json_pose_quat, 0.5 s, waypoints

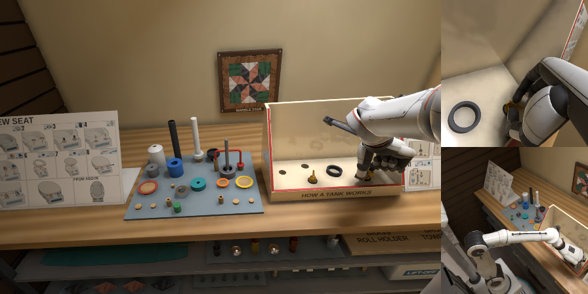R 519 -239 49, 3 -6 -100, 50 -87 7, 3, tips 24 48 154, 26 84 157, 9 62 95, -14 60 82, -31 57 75. Base. Camera -14 215 531, 84 1 -54, -2 -100 -5
{"arm": {"position": [0.519, -0.239, 0.049], "rotation": [0.032, 0.966, 0.257, 0.010], "gripper": 0.003, "thumb": [0.024, 0.048, 0.154], "index": [0.026, 0.084, 0.157], "middle": [0.009, 0.062, 0.095], "ring": [-0.014, 0.060, 0.082], "little": [-0.031, 0.057, 0.075]}, "base": [0.000, 0.000, 0.000]}

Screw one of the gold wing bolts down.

{"arm": {"position": [0.518, -0.229, 0.076], "rotation": [0.030, 0.971, 0.238, 0.010], "gripper": 0.002, "thumb": [0.024, 0.049, 0.154], "middle": [0.009, 0.062, 0.105], "ring": [-0.014, 0.058, 0.090], "little": [-0.030, 0.055, 0.084]}}
